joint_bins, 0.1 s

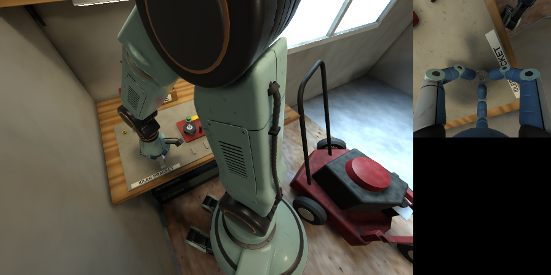R joints 8 0 132 2 37 -94, 305 -48 34, 0 0 -100, 10 100 0, 26, tips 0 -21 132, 18 11 131, -18 11 131. Torso joints 193. Base. Camera 10 144 574, 27 -54 -80, -90 -44 0

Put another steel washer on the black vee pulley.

141 126 126 131 133 113 21 128 128 128 128 128 128 128 128 128 128 128 128 128
